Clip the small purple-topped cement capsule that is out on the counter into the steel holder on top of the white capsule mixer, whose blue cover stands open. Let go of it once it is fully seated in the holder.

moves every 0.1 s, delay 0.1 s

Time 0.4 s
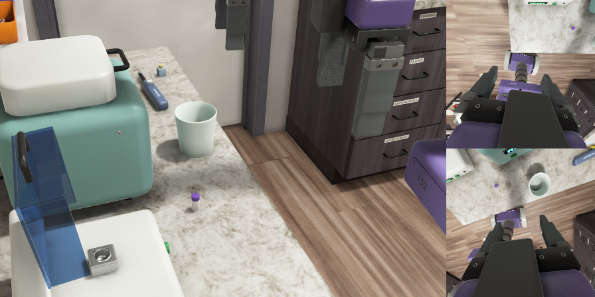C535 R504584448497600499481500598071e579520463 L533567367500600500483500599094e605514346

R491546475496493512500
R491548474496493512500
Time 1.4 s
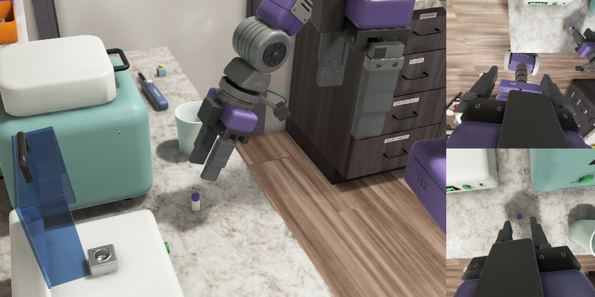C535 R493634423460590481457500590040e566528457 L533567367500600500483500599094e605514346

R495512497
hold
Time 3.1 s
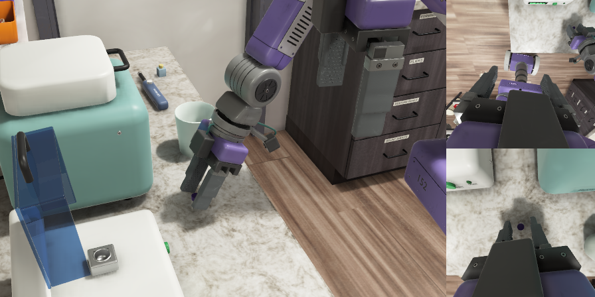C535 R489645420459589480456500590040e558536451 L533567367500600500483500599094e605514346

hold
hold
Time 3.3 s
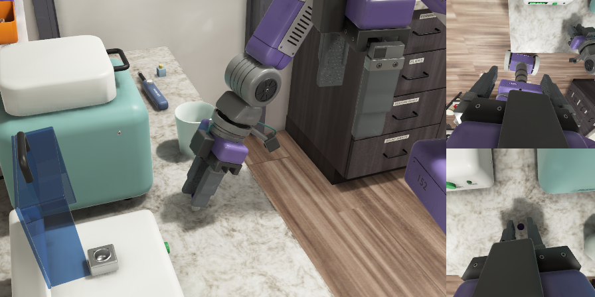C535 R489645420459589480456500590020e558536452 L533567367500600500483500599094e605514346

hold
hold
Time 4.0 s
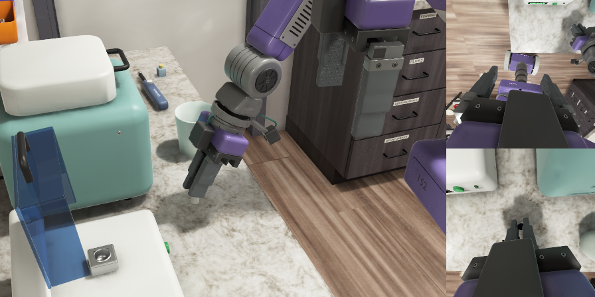C535 R489639420459589480456500590013e560534453 L533567367500600500483500599094e605514346

R489459473
R484466463
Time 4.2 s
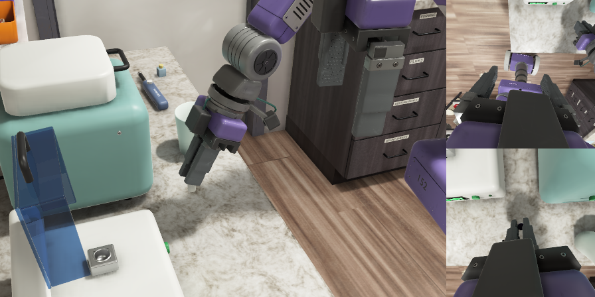C535 R487630416459589480456500590013e563530453 L533567367500600500483500599094e605514346

R482475456
R481481453
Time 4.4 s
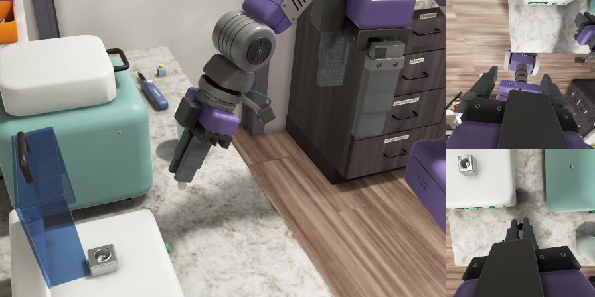C535 R484623407459589480456500590013e563530450 L533567367500600500483500599094e605514346

R480485451
R480486451
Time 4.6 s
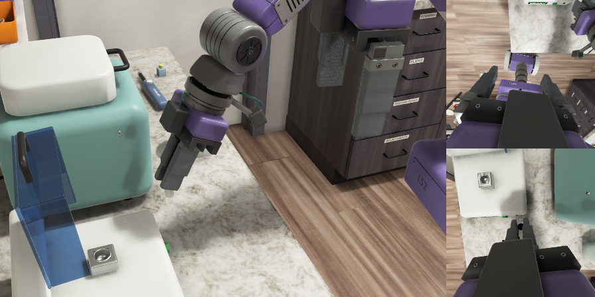C535 R480619396460589480456500590013e561532444 L533567367500600500483500599094e605514346

R478487452
R476490454
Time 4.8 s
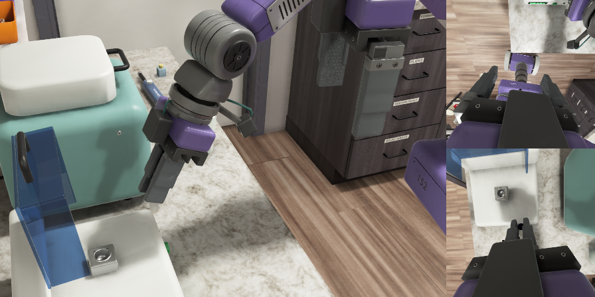C535 R475616386460589480456500590013e559535437 L533567367500600500483500599094e605514346

R473498461
R471506471
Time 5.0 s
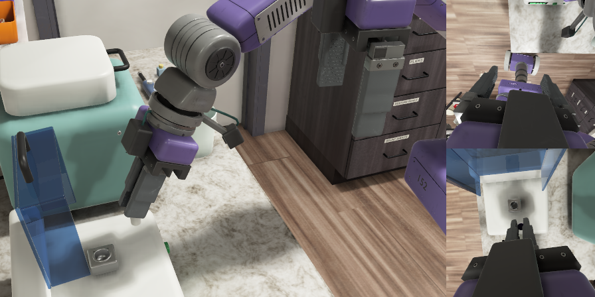C535 R470615376460589480456500590013e555542429 L533567367500600500483500599094e605514346

R476509483
R484507492
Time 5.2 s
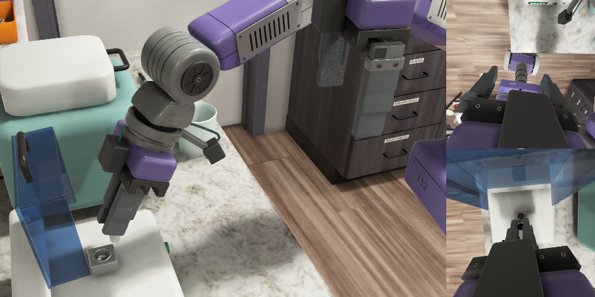C535 R464617371460589480456500590013e551551423 L533567367500600500483500599094e605514346

R492502498
hold
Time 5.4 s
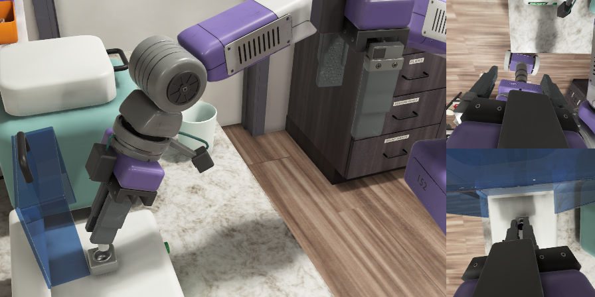C535 R461618369460589480456500590013e549557420 L533567367500600500483500599094e605514346

hold
hold
R500500500
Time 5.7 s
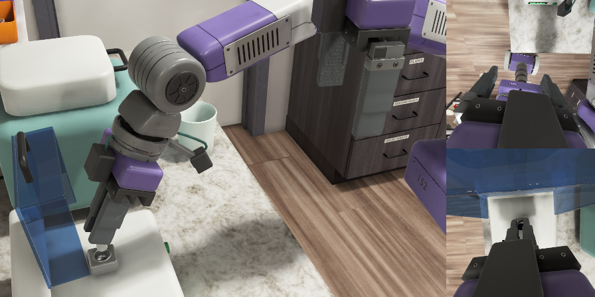C535 R461618369459589480456500590013e549558419 L533567367500600500483500599094e605514346

R500500500
R500502500
R499505500
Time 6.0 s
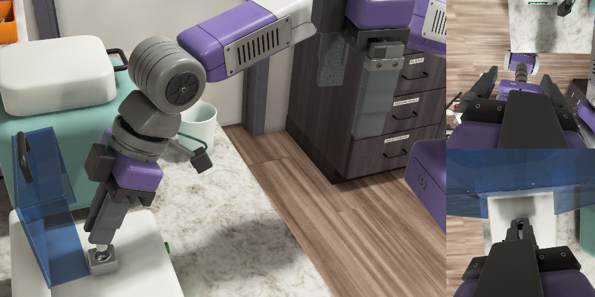C535 R461618369459589480456500590013e549558420 L533567367500600500483500599094e605514346

R499508500
R500510499
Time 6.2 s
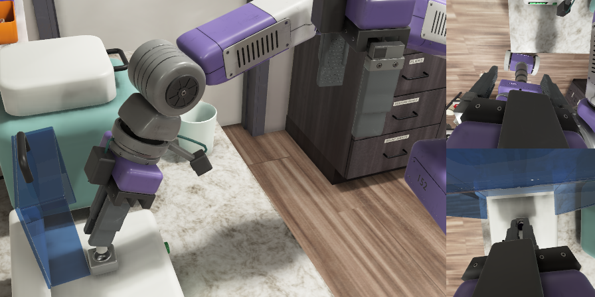C535 R461619369459589480456500590013e549558419 L533567367500600500483500599094e605514346

R500512499
R500512500501500499500
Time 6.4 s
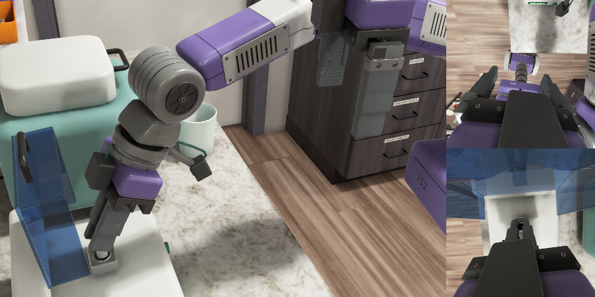C535 R461622369459589480456500590013e548559419 L533567367500600500483500599094e605514346

R501512500
R501513500
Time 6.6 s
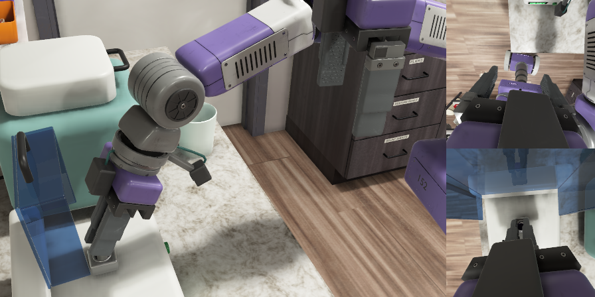C535 R461623369459589480456500590013e548560419 L533567367500600500483500599094e605514346

R501512500500500498500
R501514500
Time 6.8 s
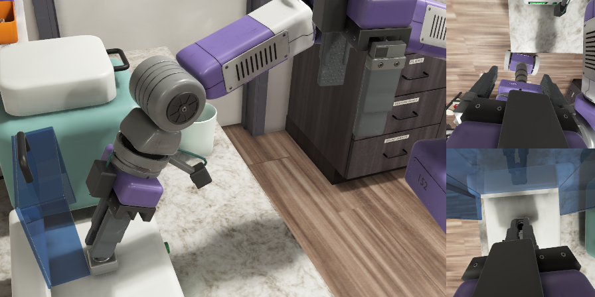C535 R461624369459589480456500590013e548560419 L534567367500600500483500599094e605514346

R501515500
hold
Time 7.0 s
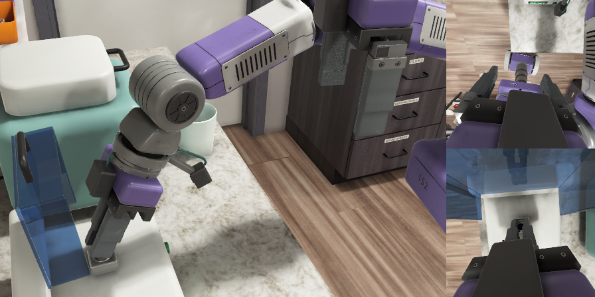C535 R461624369459589480456500590013e548561419 L534567367500600500483500599094e605514346

hold
R501509500501500498500
R500504500501500499500
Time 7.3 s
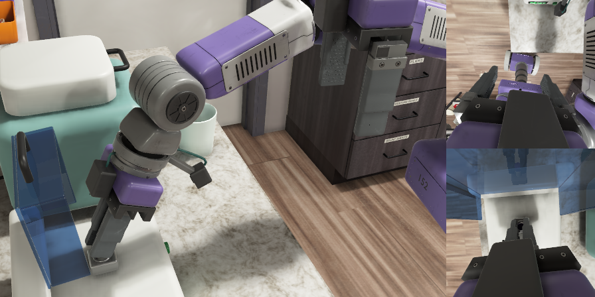C535 R461624369459589480456500590013e548561419 L534567367500600500483500599094e605514346

R500501500
R500499500500500500500
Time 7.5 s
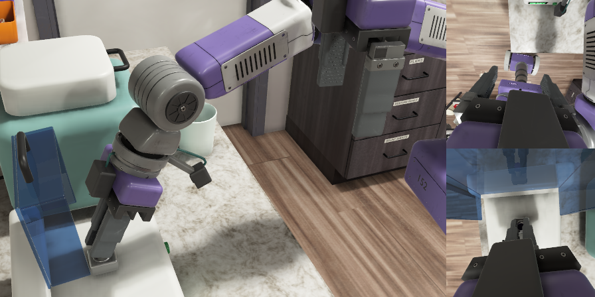C535 R461624369459589480456500590013e548561419 L533567367500600500483500599094e605514346

hold
hold
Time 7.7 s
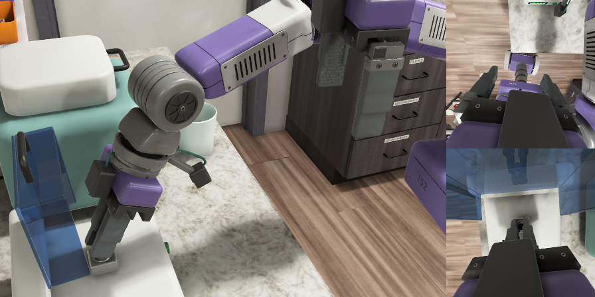C535 R461624369459589480456500590013e548560419 L533567367500600500483500599094e605514346

R500498500500500500523
hold
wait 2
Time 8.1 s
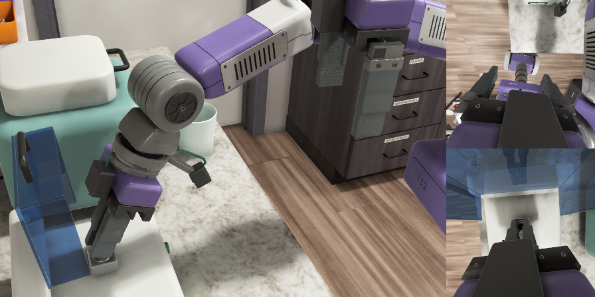C535 R461624369459589480456500590013e548560419 L533567367500600500483500599094e605514346

hold
R501501500
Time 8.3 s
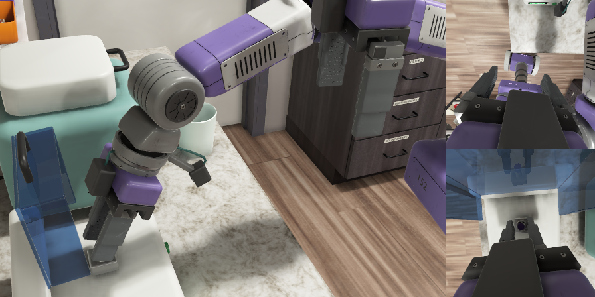C535 R461623369459589480456500590035e548560419 L533567367500600500483500599094e605514346

R501500500
R502491501
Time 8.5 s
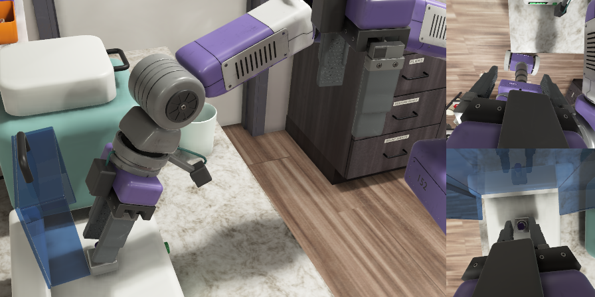C535 R461623369459589480456500590036e548560419 L533567367500600500483500599094e605514346

R506481502
R516470506
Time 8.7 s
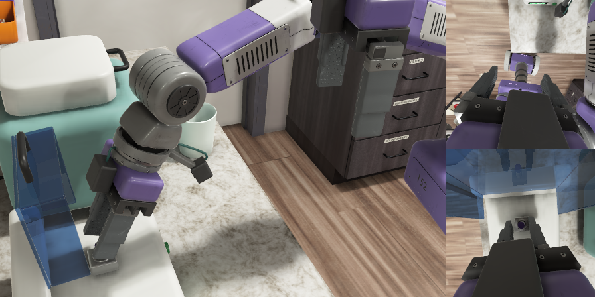C535 R461621369459589480456500590036e549559419 L533567367500600500483500599094e605514346

R525464510
R531467512
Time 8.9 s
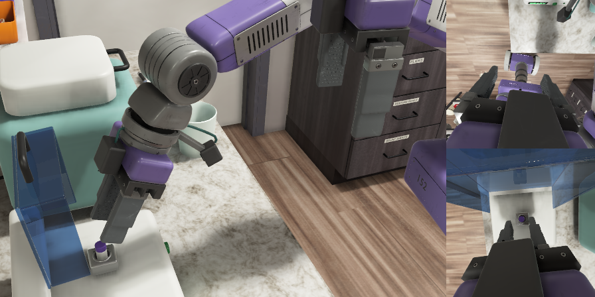C535 R465614371459589480456500590036e551552421 L533567367500600500483500599094e605514346

R532476512
R525485509
